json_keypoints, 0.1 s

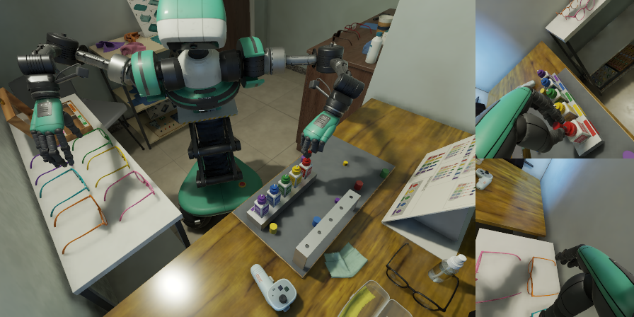R 443 -398 277, 0 0 -100, 100 0 0, 96, tips 15 -12 123, 21 106 124, 4 106 125, -13 107 122, -28 104 102. L 519 290 163, 0 1 -100, -44 90 1, 6, tips 15 -35 124, 24 -53 126, 6 -58 125, -10 -41 58, -21 -41 52. Base. Camera 1035 -27 706, -70 11 -70, 21 98 -5
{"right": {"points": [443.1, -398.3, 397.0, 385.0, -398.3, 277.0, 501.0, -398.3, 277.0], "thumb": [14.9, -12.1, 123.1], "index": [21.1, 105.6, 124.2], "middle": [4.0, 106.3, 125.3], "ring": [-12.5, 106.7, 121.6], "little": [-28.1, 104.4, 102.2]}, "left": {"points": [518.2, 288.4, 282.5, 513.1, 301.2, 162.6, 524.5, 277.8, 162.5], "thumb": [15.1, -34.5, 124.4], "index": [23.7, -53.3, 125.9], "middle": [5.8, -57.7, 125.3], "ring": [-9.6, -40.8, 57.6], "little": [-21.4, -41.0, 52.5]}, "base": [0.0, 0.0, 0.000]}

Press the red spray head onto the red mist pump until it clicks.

{"right": {"points": [443.4, -398.3, 396.9, 385.4, -398.3, 276.9, 501.4, -398.3, 276.9], "thumb": [14.9, -12.0, 123.1]}, "left": {"points": [517.9, 288.8, 278.3, 513.5, 298.6, 158.4, 522.2, 280.6, 158.3], "thumb": [16.9, -46.5, 121.1], "index": [22.1, -47.1, 123.7], "middle": [6.3, -51.6, 122.2], "ring": [-10.6, -41.8, 56.6], "little": [-21.4, -42.0, 50.5]}, "base": [-0.1, -0.1, 0.000]}
